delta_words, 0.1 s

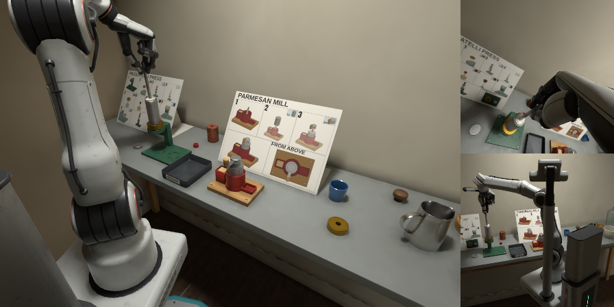R -331 197 972, 4 100 6, 69 -7 72, 0, tips 22 56 176, 34 75 178, 9 77 177, -14 61 79, -31 60 72. Base. Camera 1388, -1 51 86, 100 1 0

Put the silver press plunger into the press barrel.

R right 1 down 28 away 1 tipnear 1t502513496i498493497m500494497r500500500l501500500
